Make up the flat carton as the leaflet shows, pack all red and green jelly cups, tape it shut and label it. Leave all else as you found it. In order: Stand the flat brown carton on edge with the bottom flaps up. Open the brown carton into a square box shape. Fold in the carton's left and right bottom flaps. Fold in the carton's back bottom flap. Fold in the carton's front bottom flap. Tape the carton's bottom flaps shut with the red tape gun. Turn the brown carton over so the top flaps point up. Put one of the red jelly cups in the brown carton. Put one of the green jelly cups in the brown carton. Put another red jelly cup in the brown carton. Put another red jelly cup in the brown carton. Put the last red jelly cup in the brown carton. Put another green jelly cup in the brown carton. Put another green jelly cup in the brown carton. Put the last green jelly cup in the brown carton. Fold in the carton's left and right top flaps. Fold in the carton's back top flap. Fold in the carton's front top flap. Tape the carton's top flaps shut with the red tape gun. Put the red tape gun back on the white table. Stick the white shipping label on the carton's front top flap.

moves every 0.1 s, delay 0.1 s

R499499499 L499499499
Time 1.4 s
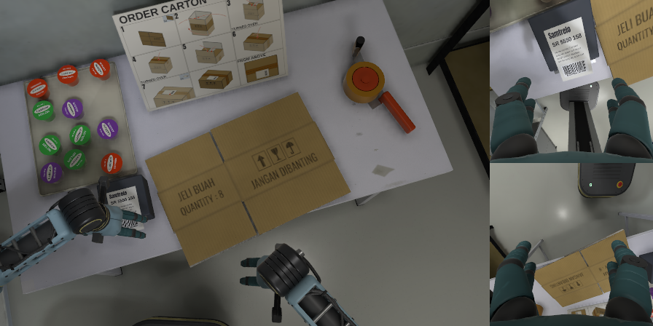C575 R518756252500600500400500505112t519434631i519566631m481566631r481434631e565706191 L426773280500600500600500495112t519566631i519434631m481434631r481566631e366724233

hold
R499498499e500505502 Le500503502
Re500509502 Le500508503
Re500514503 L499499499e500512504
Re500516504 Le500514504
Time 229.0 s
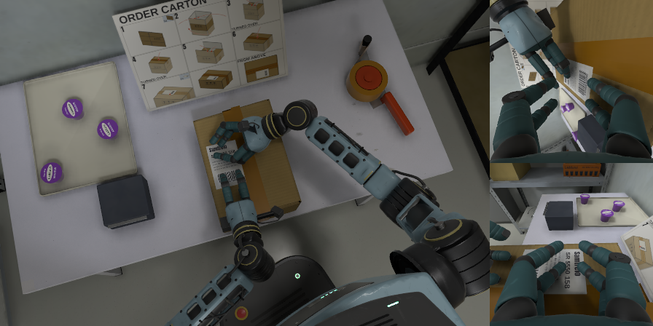C575 R487775328416549478475500597020t518482631i519518631m481517631r481484631e588742287 L496771303478550584512587452044t518530631i519470631m481471631r481530631e455742202

L501499494
Rm500509502r500488503
hold
Rr500487503
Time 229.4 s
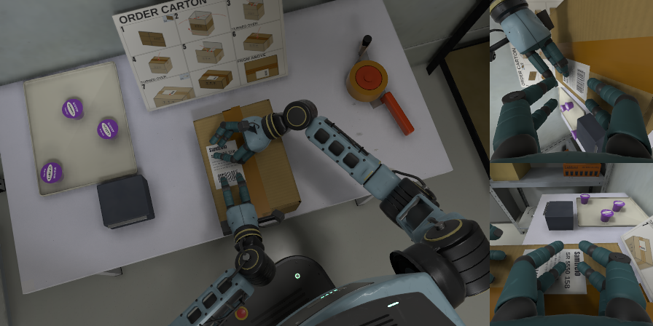C575 R487775328416549478475500597020t518482631i519518631m481518631r481484631e588742287 L496770302478550584512587452044t518530631i519470631m481471631r481530631e455742201

Rm500509502
Rm500509502r500486503
hold
Rm500509502
Rr500485503
Rm500509502 L500501500
Rr500485503
Rr500485503
Rr500484503
L500500500
L499499500
R501505498r500484503 L484494496
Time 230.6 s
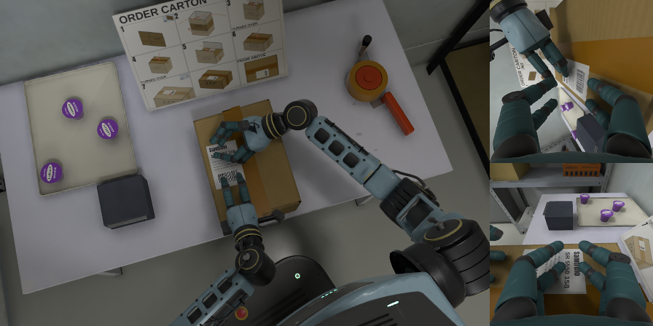C575 R487775328416549478475500597020t518482631i519518631m481519631r481483631e588742287 L496771302478550584512587452044t518530631i519470631m481471631r481530631e455742201

R501502498 L464488491e471486485
R501496497m500507502 L447485493e461478481
R501490494m500500501 L440485499e460474483
R503484483m500496499r500490502 L437489509e465474489
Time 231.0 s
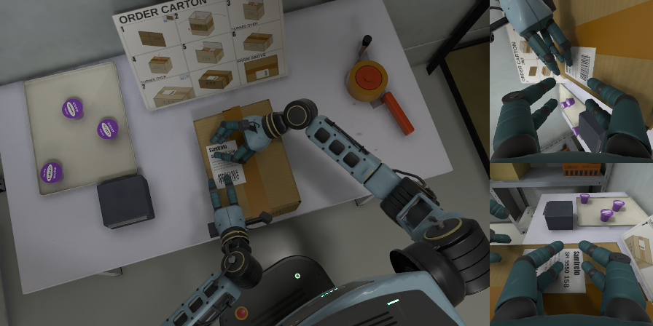C575 R488775328416550478475500597020t518482631i519518631m481525633r481474633e589742287 L484767300478550584512586451044t518530631i519470631m481471631r481530631e444736196

R507481471m500494498r500505499 L437492516e470475495
R510488462m500494498r500512498 L436495522e474476500
R511498461r500513497 L437495523500499500500
R508510469r500509498 L452496517
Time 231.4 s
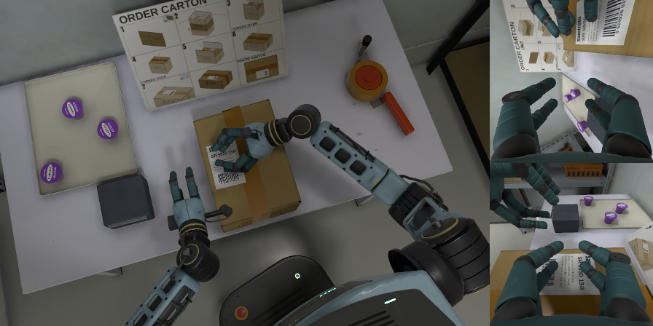C575 R490770318416550479475500597020t518482631i519518631m481520631r481475633e597744281 L462765306478550584512587451044t518530631i519470631m481471631r481530631e434728195

R505516481 L473498509
R502516491
R502513496500499500500
R501508498
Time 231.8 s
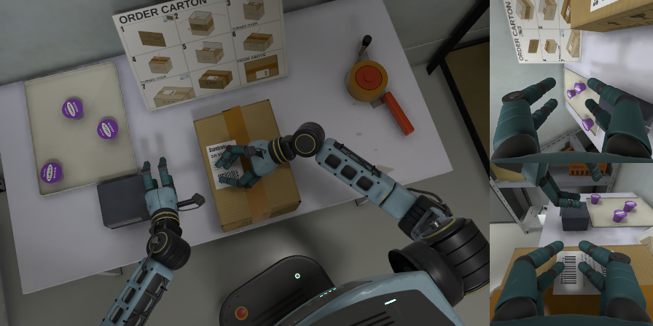C575 R491775312416550478475500597020t518482631i519518631m481518631r481482631e598744277 L452764310478550583513586451044t518530631i519470631m481471631r481530631e432726195

hold
hold
hold
R501498500t500496500i500504500m500503500r500496500 Lt500504500i500496500m500496500r500504500
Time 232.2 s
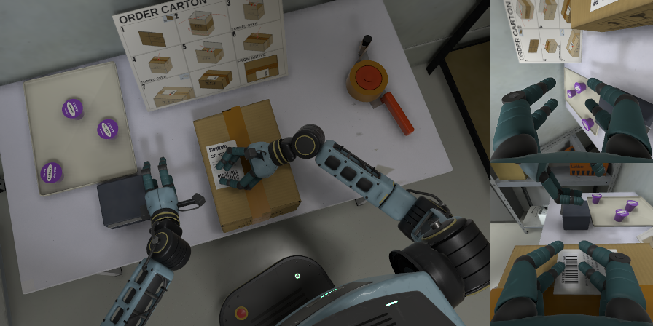C575 R491775312416550478474500597021t518482631i519518631m481519631r481482631e598744277 L452764310477550584513586451044t518530631i519470631m481471631r481530631e432726195

R503490500t500484500i500516500m500517500r500482500 Lt500508500i500492500m500491500r500508500
R513471503t500481500i500519500m500525499r500474499
R527455507i500516500m500519500r500481500 Lm500494500
R547456512m500509500r500491500
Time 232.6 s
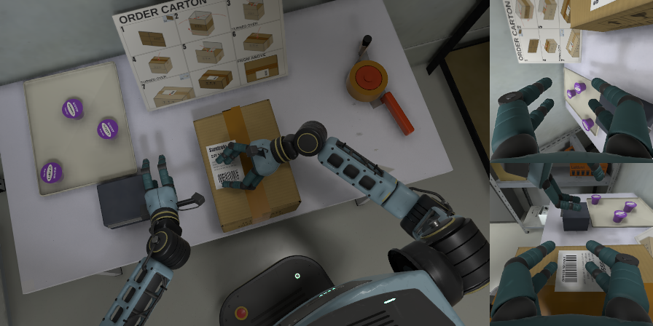C575 R495767313416550478475500597053t518465631i519534631m481537631r481463631e602743279 L452764310478550583513586451058t518538631i519463631m481463631r481537631e432726195

R563467516m500501500r500499500
R573476519
R576479520
R577479520r500501500
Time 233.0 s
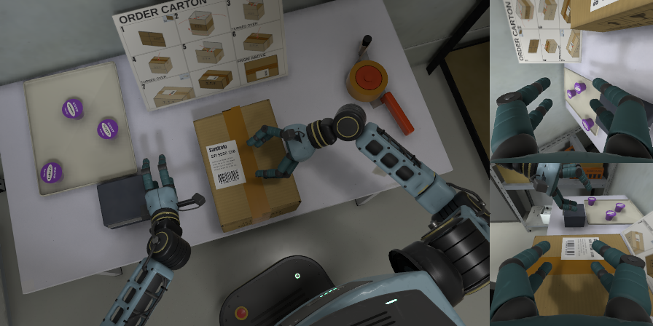C575 R518757319416550478475500597059t518462631i519537631m481539631r481461631e618736277 L452764310478550584513586451059t518538631i519462631m481462631r481538631e432726195

R572480518e533480488
R551486513 L500499499
R527493506
hold
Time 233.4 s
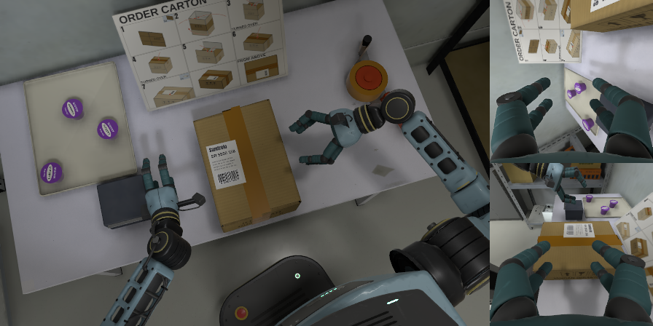C575 R537752324416550478475500597059t518462631i519538631m481539631r481462631e627731274 L452764310477550583513586451059t518538631i519462631m481462631r481538631e432726195

hold
hold
hold
hold
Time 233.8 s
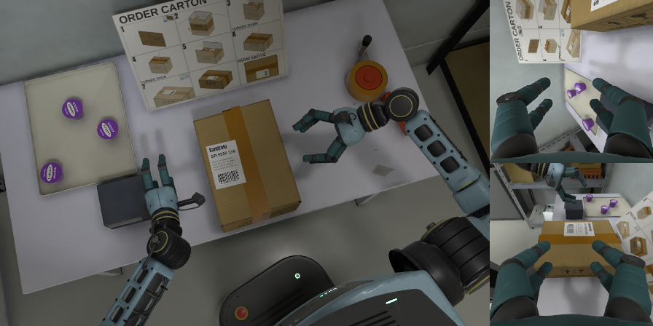C575 R537752324416550478474500597059t518462631i519538631m481539631r481462631e627731274 L452764310477550583513586451059t518538631i519462631m481462631r481538631e432726195

L501500498
hold
hold
L500499498
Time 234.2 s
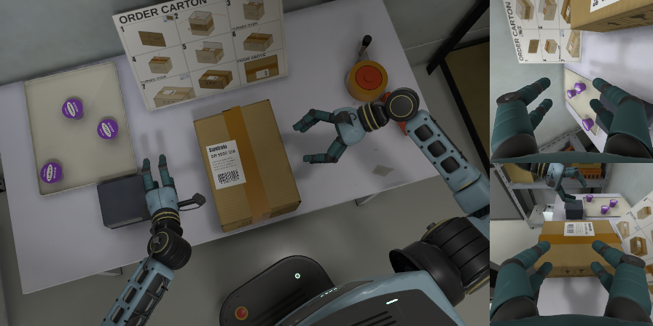C575 R537752324416550478474500597059t518462631i519538631m481539631r481462631e627731274 L452764310477550583513586451059t518538631i519462631m481462631r481538631e432726195

hold
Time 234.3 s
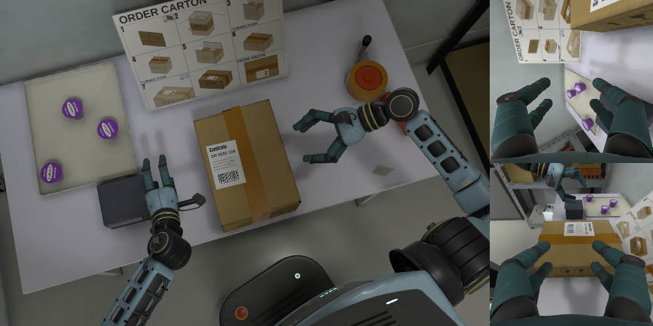C575 R537752324416550478474500597059t518462631i519538631m481539631r481462631e627731274 L452764310477550583513586451059t518538631i519462631m481462631r481538631e432726195

hold
hold
hold
hold
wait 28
done
